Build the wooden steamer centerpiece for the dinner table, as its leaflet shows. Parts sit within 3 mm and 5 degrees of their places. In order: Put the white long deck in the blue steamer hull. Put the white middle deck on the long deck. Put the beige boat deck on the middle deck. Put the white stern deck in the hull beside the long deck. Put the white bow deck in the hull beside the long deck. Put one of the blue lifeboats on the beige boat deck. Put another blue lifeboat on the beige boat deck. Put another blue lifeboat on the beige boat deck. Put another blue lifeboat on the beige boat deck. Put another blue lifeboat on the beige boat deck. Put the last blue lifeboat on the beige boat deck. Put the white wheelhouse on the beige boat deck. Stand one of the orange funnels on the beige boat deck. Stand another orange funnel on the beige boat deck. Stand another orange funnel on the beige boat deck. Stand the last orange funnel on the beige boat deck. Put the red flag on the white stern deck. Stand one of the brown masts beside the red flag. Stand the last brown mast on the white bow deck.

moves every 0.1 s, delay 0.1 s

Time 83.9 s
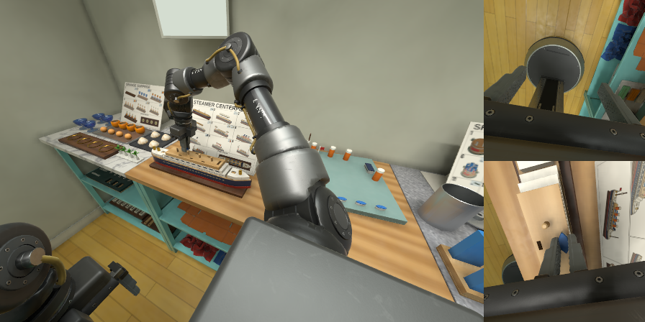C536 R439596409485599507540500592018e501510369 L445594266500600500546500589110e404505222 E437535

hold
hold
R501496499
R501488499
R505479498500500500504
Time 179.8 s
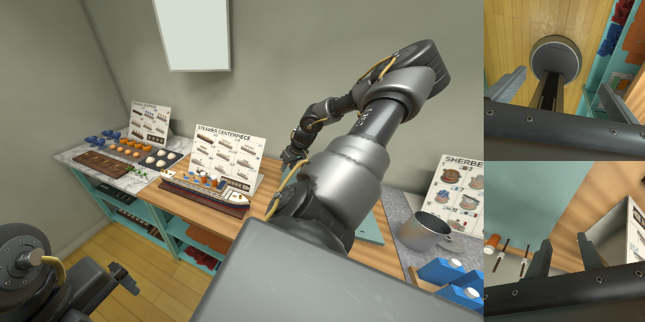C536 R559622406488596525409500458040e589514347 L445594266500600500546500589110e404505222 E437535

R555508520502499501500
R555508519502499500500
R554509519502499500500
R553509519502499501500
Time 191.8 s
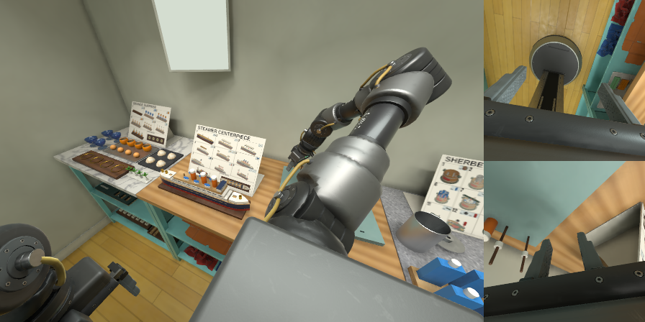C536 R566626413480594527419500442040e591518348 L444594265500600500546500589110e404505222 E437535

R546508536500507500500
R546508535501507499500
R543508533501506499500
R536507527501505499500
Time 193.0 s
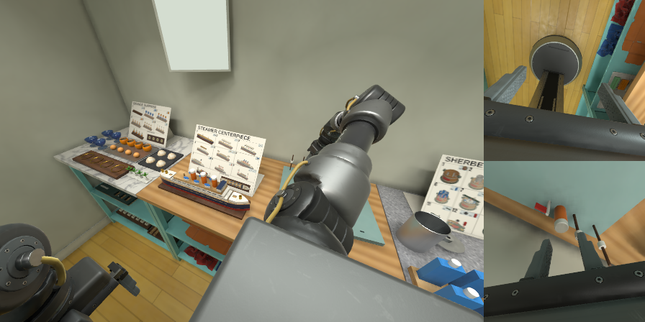C536 R598632437485594531411500455040e589536359 L444594265500600500546500589110e404505222 E437535

R501529501
R500529501
R499522500
R499514499
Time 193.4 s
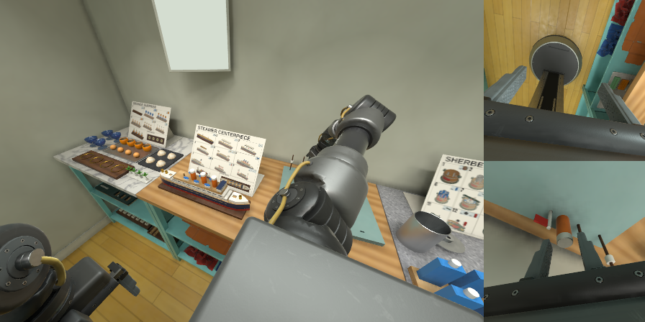C536 R598642437485594530411500455040e588543361 L444594265500600500546500589110e404505222 E437535

R500506499
hold
hold
R500500500500500500474
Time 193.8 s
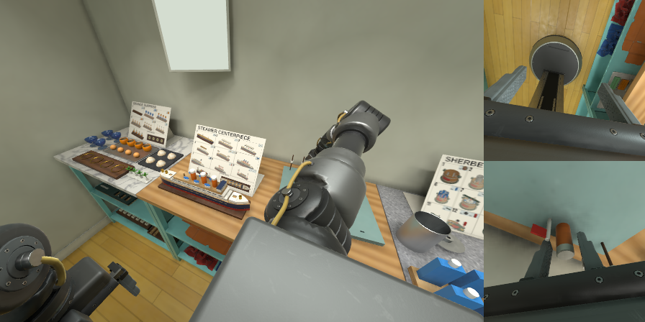C536 R598646437485594531411500455040e588546362 L444594265500600500546500589110e404505222 E437535

hold
hold
hold
hold
hold
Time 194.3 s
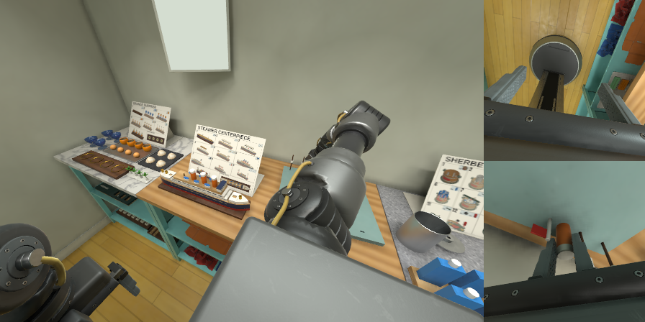C536 R598646437485594531411500455024e588546362 L444594265500600500546500589110e404505222 E437535

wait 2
R500486500
R500471500
R501455499
R499447498
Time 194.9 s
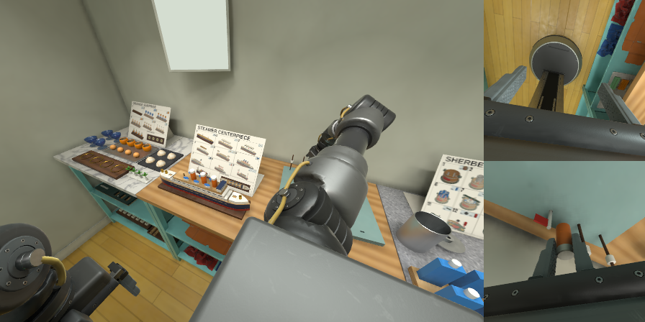C536 R598639437485594531411500455024e588542361 L444594265500600500546500589110e404505222 E437535

R497442498
R493442496500499501500e500463485
R486446493500498501500
R479450488500497500500
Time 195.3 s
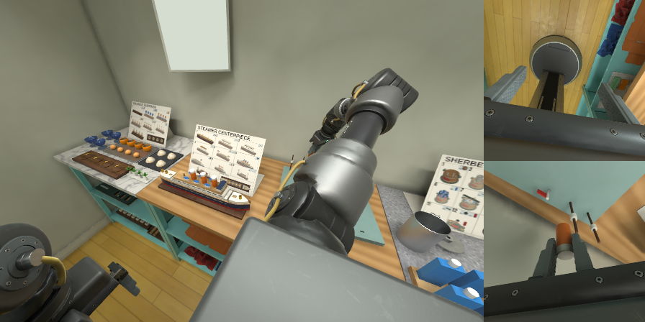C536 R596615436485594531411500455024e588526356 L444594265500600500546500589110e404505222 E437535

R469456482500496500500
R461465478500495500500
R455476474499494501500
R451486472499494501500
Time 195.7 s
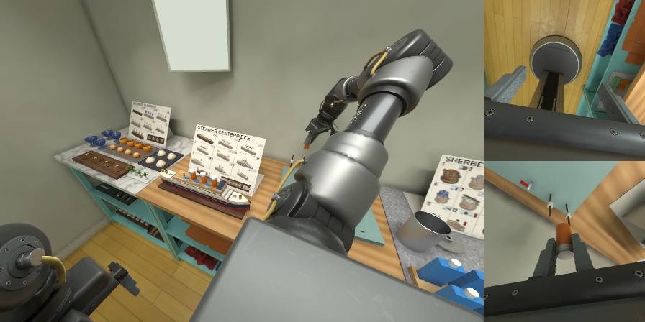C536 R583599429484594530414501450024e586510348 L444594265500600500546500589110e404505223 E437535

R450495472499493501500
R450500472500493500500
R449502471500494501500
R449502471500494501500
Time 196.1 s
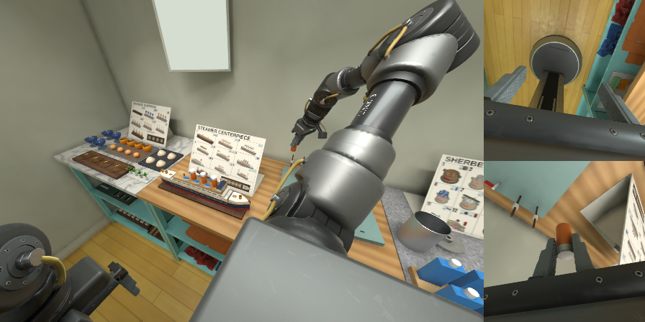C536 R562597418481594529419501442024e584501341 L444594265500600500546500589110e404505222 E437535

R449502471499494501500
R449502473499493500500
R447502475500493500500
R446502477500493500500
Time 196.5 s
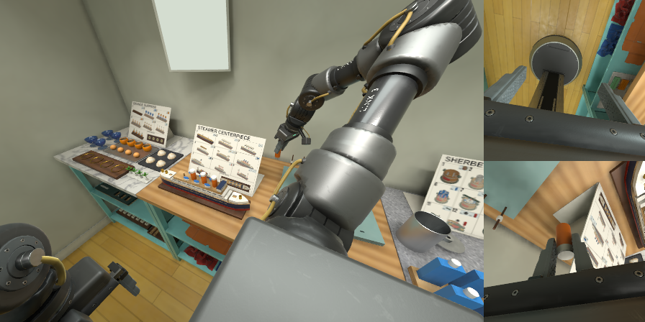C536 R541597406478594526424501434024e581497340 L444594265500600500546500589110e404505222 E437535

R445502481500494501500
R444501483499493501500
R444502486499493500500
R442502489500493500500
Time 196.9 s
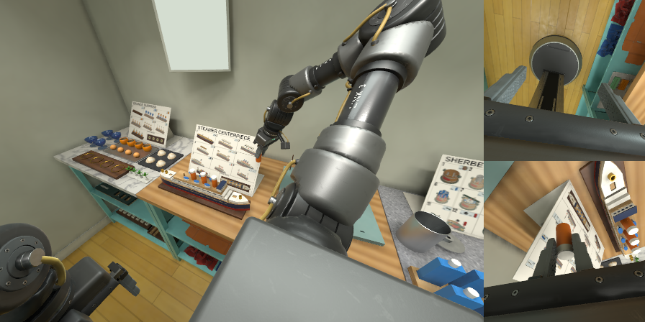C536 R518598399476594524431500428024e573495345 L444594265500600500546500589110e404505222 E437535

R442502494500493501500
R442502496500493501500
R442501499500493501500e457502522
R442501502500494500500
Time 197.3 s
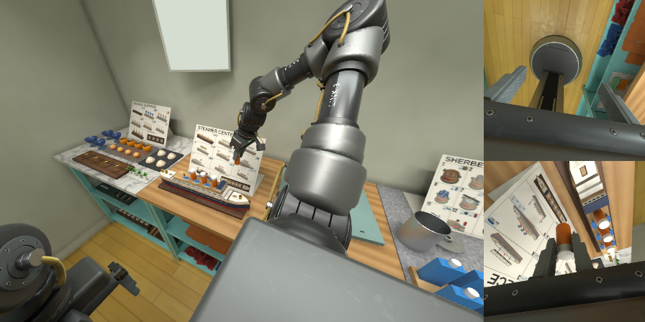C536 R494599396473594521438500421024e559496355 L444594265500600500546500589110e404505222 E437535

R442501505500494500500
R442502507500493501500
R443502509500493501500e456510514
R443502511501494501500e456513514
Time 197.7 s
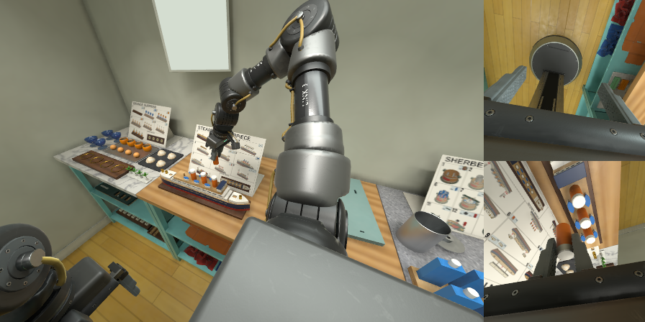C536 R471600399472594518446500416024e539497363 L445595265500600500546500589110e404505222 E437535

R444503512501494501500e457517514
R443506512500493501500e456519512
R445513511500494500500e455525512
R449520511501494500500e456528510
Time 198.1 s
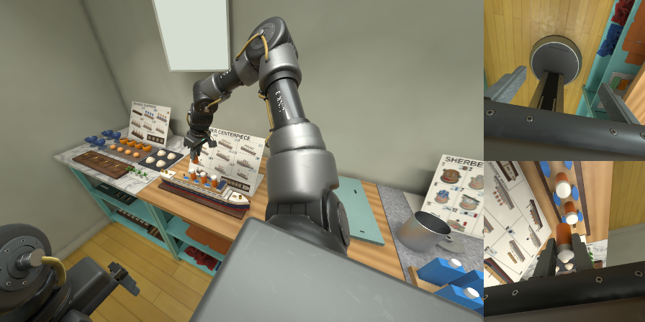C536 R447603403470594515454500411024e520504368 L444594265500600500546500589110e404505222 E437535

R458529509501495501500
R469534507501496501500
R483530505
R493522503
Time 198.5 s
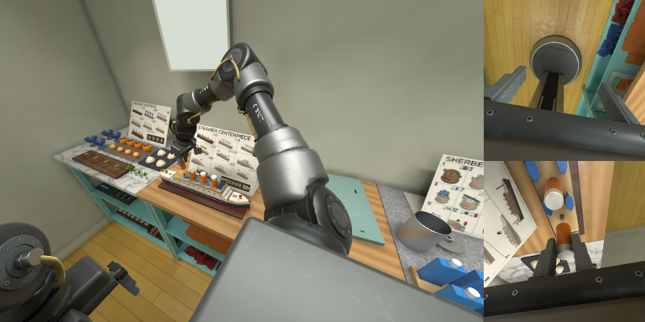C536 R431615406469594514459500409024e503515372 L445594265500600500546500589110e404504222 E437535

R500511501
R501503500
R501499500500500500500
hold
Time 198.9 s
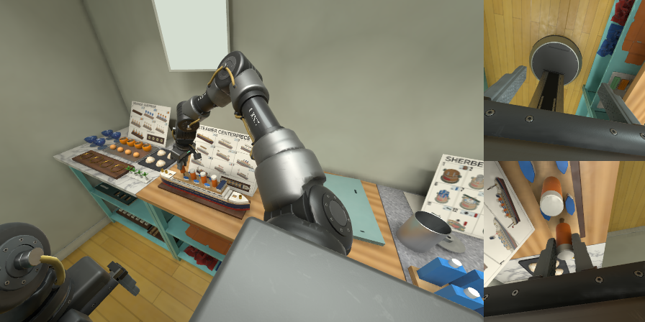C536 R430619407469594514459500409024e500519373 L444594265500600500546500589110e404505222 E437535

hold
hold
hold
R501502500
R501504501
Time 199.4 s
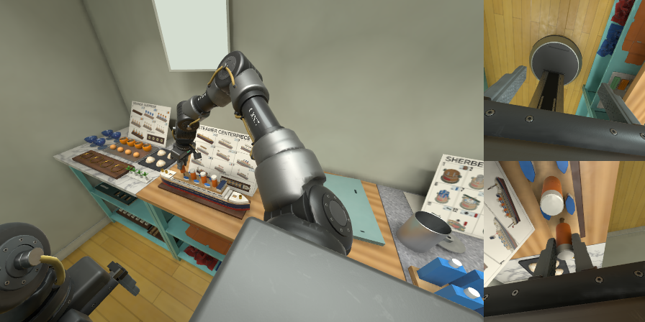C536 R430619407469594514459500409024e500519373 L444594265500600500546500589110e404505222 E437535

R501504501
R500504500
R500504499
R500504499
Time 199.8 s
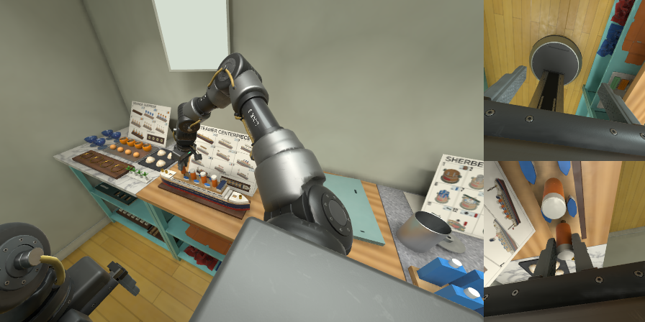C536 R431621407469594514459500409024e500520373 L444594265500600500546500589110e404505222 E437535

R500504500
R500505500
R500505500
R500504500
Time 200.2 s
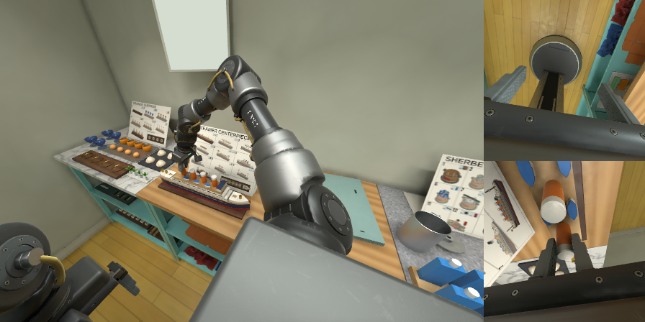C536 R431623407469594514459500409024e500521374 L444594265500600500546500589110e404505222 E437535

R500504500
R500504499
R500504499
R500503500
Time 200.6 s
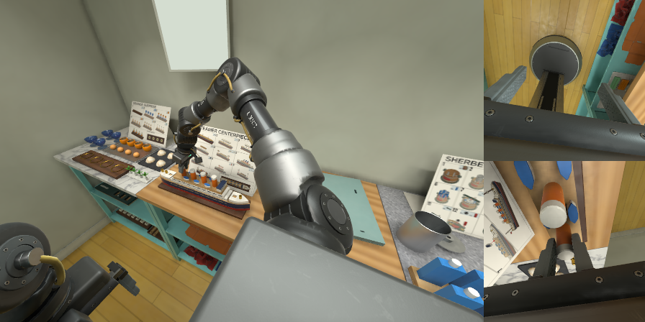C536 R431625407469594514459500409024e499522374 L444594265500600500546500589110e404505222 E437535

hold
hold
R500501500500500500513
hold
hold
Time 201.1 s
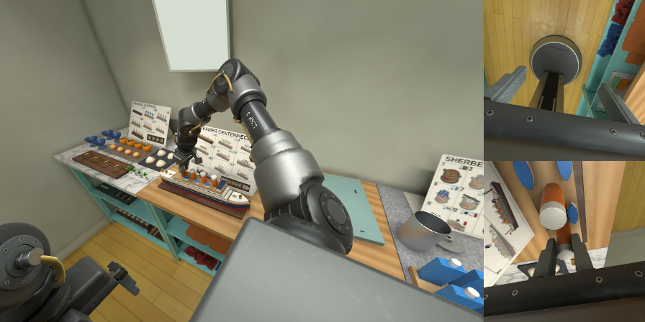C536 R431625407469594514459500409024e499523374 L444594265500600500546500589110e404505222 E437535

hold
hold
hold
R500495500
R500488500
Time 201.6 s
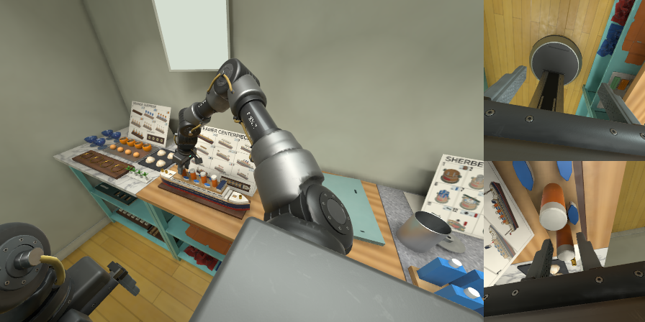C536 R431625407469594514459500409037e499523374 L445594265500600500546500589110e404505222 E437535

R500481500
R501478499
R507476497500500499487
R518472493499500499500
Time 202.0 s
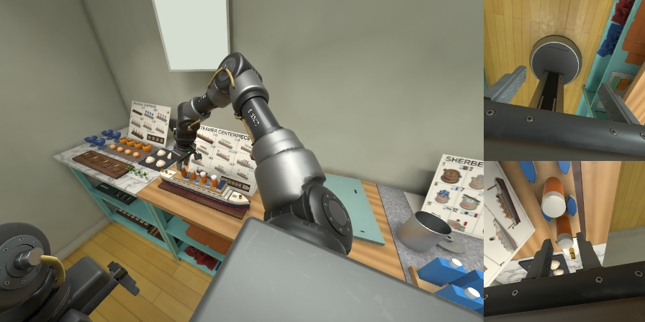C536 R431619407469594514459500409037e501519373 L444594265500600500546500589110e404505222 E437535

R532474489499500498500
R547484484498499496500
R555495482498499495500
R557502481498499496500
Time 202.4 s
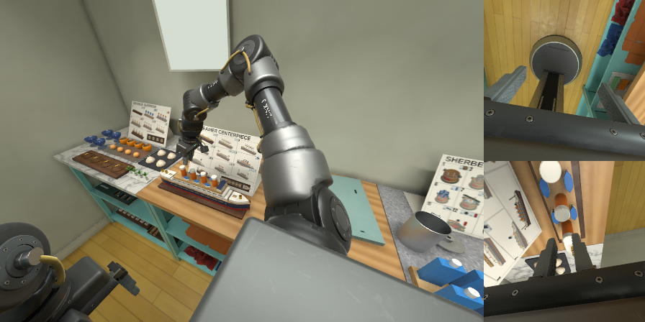C536 R443609403471595513460500408024e513510372 L445594265500600500546500589110e404505222 E437535

R557506481498500496500
R557508480498499495500
R557509480498499495500
R558509480498499495500
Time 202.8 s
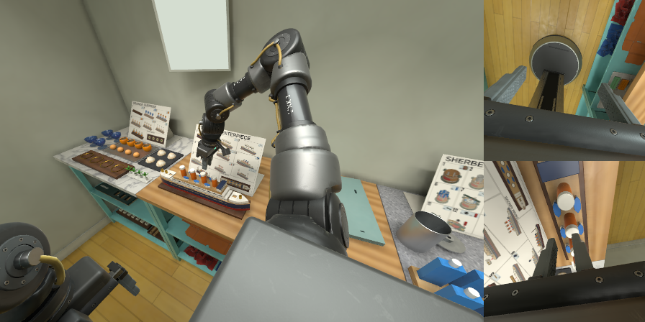C536 R466611395476597510460500408024e532508371 L444594265500600500546500589110e404505222 E437535

R558509481498500495500
R557509482498500495500
R558509485498499495500
R559509489498499495500
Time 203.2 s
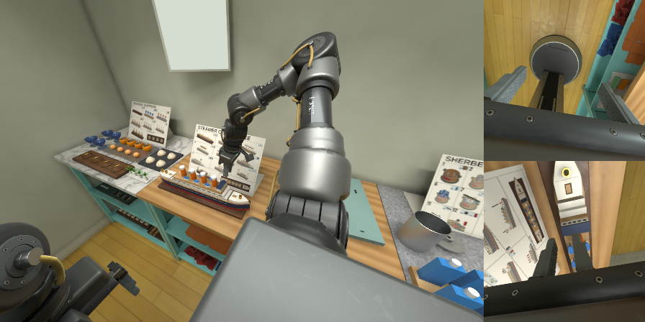C536 R489615387482598508461500408024e551510369 L444594265500600500546500589110e404505222 E437535

R560510493498499494500
R560510497498499494500
R560509502498500495500
R559509507498500495500e518491484
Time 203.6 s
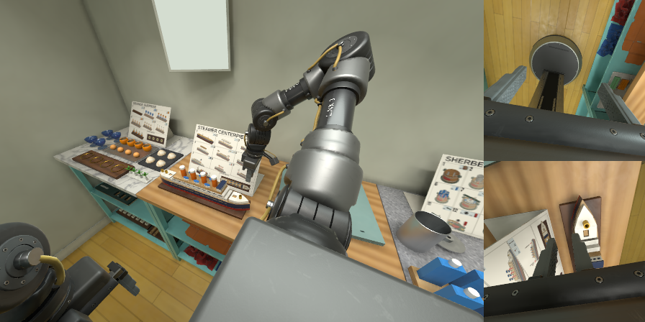C536 R513619384489599505463500407024e566510363 L444594265500600500546500589110e404505222 E437535

R558509511498499495500
R557509516498499494500
R555509521498499495500
R553509525499500495500
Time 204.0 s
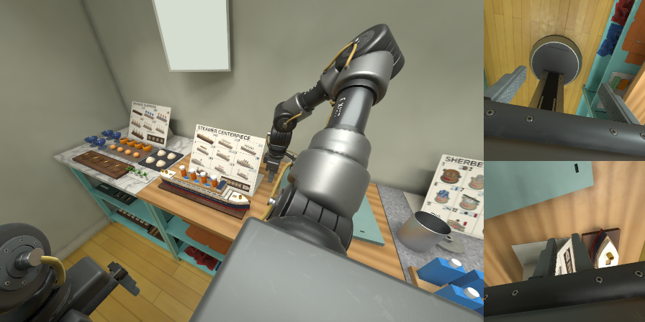C536 R537623388495600502463500407024e572508357 L444594265500600500546500589110e404505222 E437535

R552509529499500495500
R550508531499499495500
R548508534498499495500
R548508535498500495500
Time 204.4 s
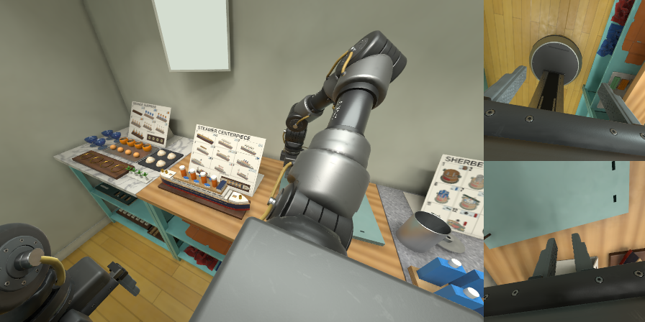C536 R559626399501600499464500407024e573510358 L444594265500600500546500589110e404505222 E437535

R548509535499500495500
R548508535499499495500
R547508535499499496500
R546508535499499496500
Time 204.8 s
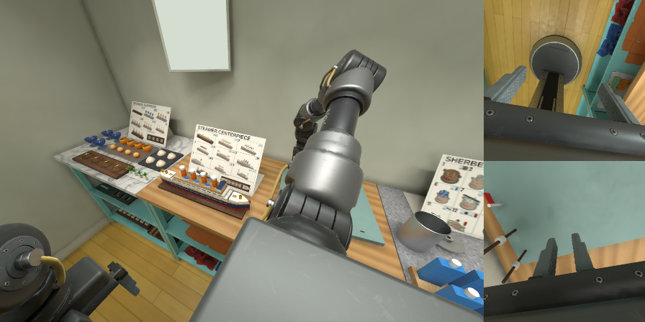C536 R579630414508600496465499406024e571519365 L444594265500600500546500589110e404505222 E437535

R545508534500499495500
R543508532500500495500
R537507527499500496500
R526505520
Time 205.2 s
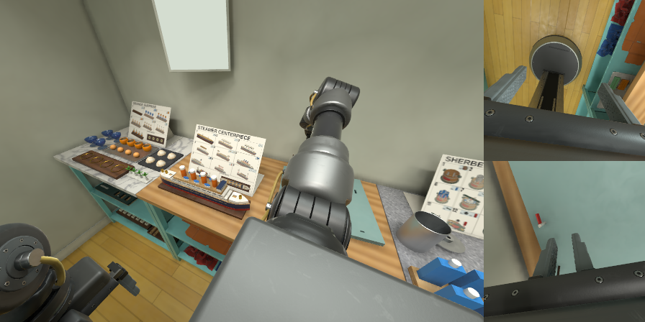C536 R598633427513599495466500406024e567535373 L444594265500600500546500589110e404505222 E437535

R515503512500500498500
R506501504
hold
hold
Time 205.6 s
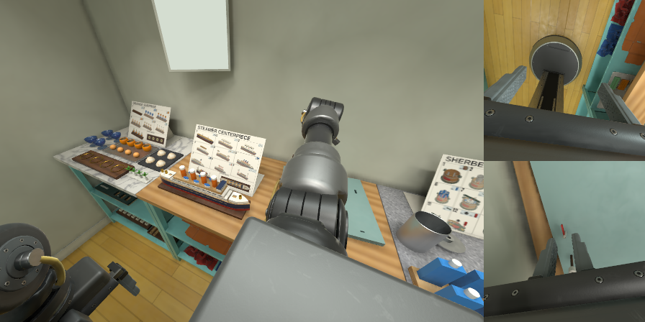C536 R605634433516598493466499406024e565546376 L444594265500600500546500589110e404505222 E437535

hold
R500511501501498500500
R501522501501497500500
R501529501
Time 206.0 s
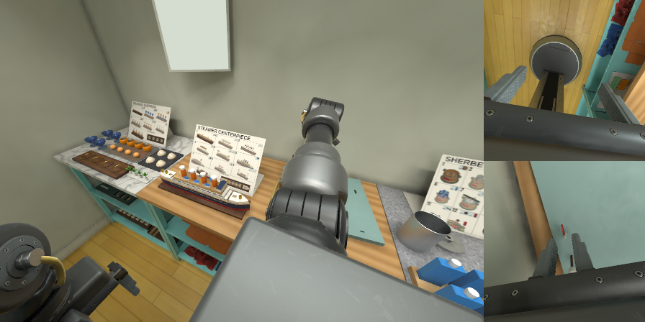C536 R605635433516599494467500406024e566546376 L444594265500600500546500589110e404505222 E437535

R501528501500499500500
R500523500
R500515500
R500507500
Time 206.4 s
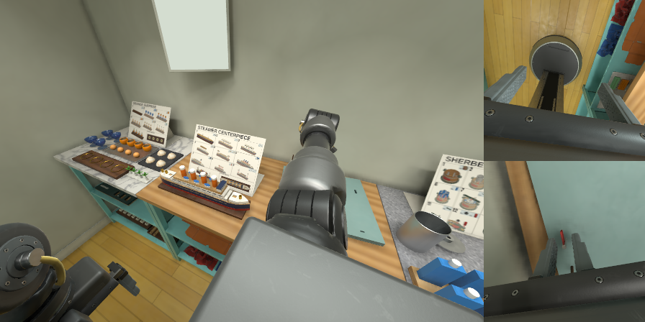C536 R606647433516599495469500405024e566555377 L444594265500600500546500589110e404505222 E437535

hold
hold
R500499500500500500476
hold
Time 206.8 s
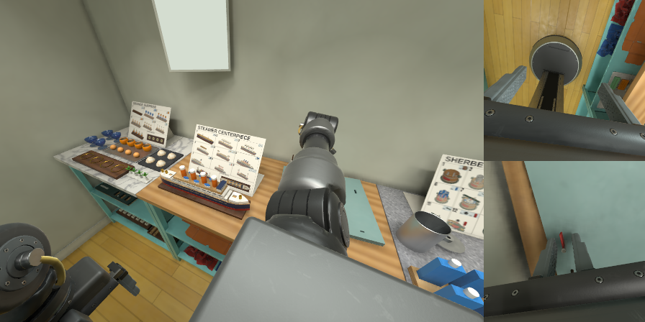C536 R606649433516599495469500405024e566557377 L444594265500600500546500589110e404505222 E437535

hold
hold
hold
hold
R500492500
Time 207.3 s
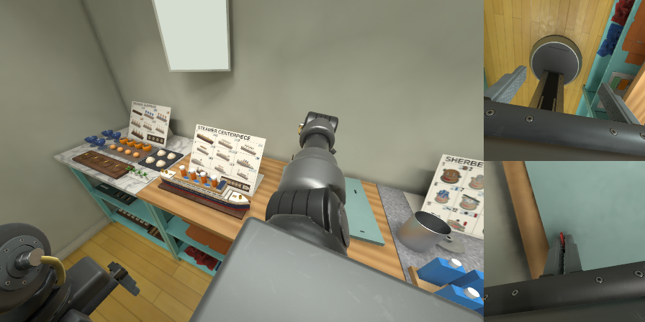C536 R606648433516599495469500405005e566557377 L444594265500600500546500589110e404505222 E437535

R498484499
R492477495500503500500
R484475489500508501500
R475476481500514500500
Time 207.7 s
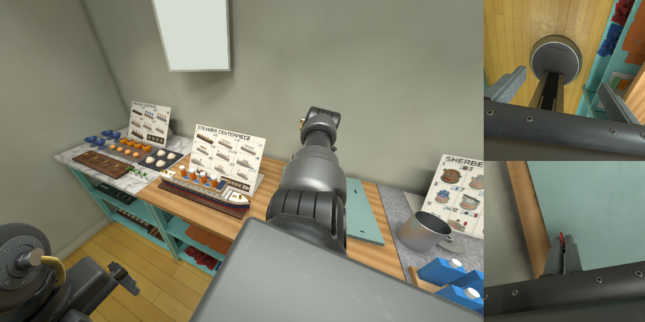C536 R604644433516599495468500405005e565551377 L444594265500600500546500589110e404505222 E437535

R468479476500518500500
R465482474499519500500
R465484474499519500500
R464486474499519500500e502470489
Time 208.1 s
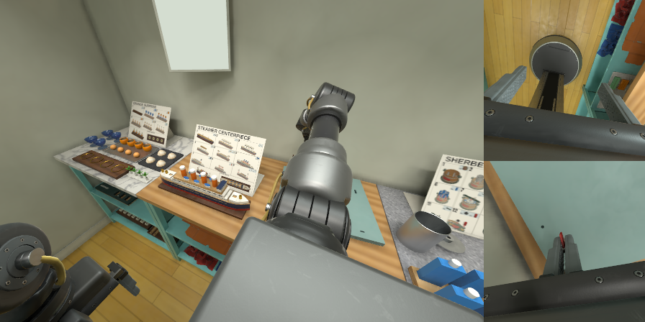C536 R593635425514599492447501415005e567534373 L444594265500600500546500589110e404505222 E437535

R463486474500519501500e503473489
R463486474499520500500
R463486474499520500500
R463487475499520500500
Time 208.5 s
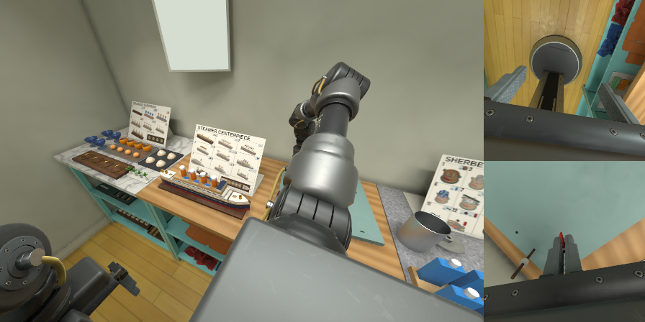C536 R578629414512599488426501433005e568523368 L444594265500600500546500589110e404505222 E437535

R463487475500519501500
R463487475500519501500
R464487475500519501500
R464487476499520500500
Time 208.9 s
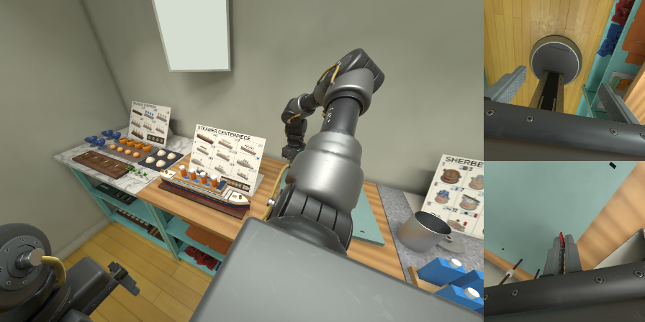C536 R563624404508599486410501456005e572517364 L444594265500600500546500589110e404505222 E437535

R463487478499520500500
R462487480499519500500
R463487483499519501500
R464487486499519501500
